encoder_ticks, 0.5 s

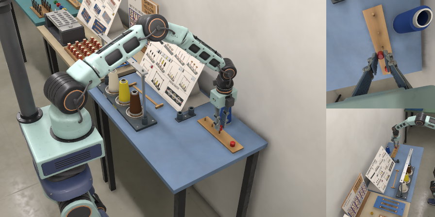R joints -11 66 -25 71 31 50 -114, 644 -30 71, 1 0 -100, 100 6 1, 20. Torso joints 438. Base. Camera -187 -1024 1151, 38 69 -62, 87 -49 0
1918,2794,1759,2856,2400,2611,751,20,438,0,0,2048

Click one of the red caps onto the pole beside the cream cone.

1758,2673,1729,3003,2395,2603,842,0,438,0,0,2048
